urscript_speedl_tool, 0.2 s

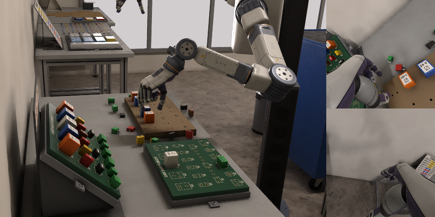R -144 227 1930, 0 100 0, -99 0 17, 96, tips 15 -12 123, 21 106 124, 4 106 125, -13 107 122, -28 104 102. L -22 458 1260, 0 100 0, 96 0 27, 26, tips 15 -18 124, 15 -75 125, 6 -43 74, -10 -40 66, -21 -39 60. Base. Camera 554, 1 35 94, 100 -4 0

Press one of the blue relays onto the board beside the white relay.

speedl(in_tool([0.000, 0.000, 0.000, 0.00, 0.00, 0.00]), a=5) # right
rq_move(0) # right
set_thumb([0.000, 0.000, 0.000]) # right
set_index([0.000, 0.000, 0.000]) # right
set_middle([0.000, 0.000, 0.000]) # right
set_ring([0.000, 0.000, 0.000]) # right
set_little([0.000, 0.000, 0.000]) # right
speedl(in_tool([0.214, 0.012, 0.004, 0.00, 0.00, 0.00]), a=5) # left
rq_move(187) # left
set_thumb([0.000, 0.000, 0.000]) # left
set_index([0.000, 0.000, 0.000]) # left
set_middle([0.000, 0.000, 0.000]) # left
set_ring([0.000, 0.000, 0.000]) # left
set_little([0.000, 0.000, 0.000]) # left
set_base([0.000, 0.000, 0.00])
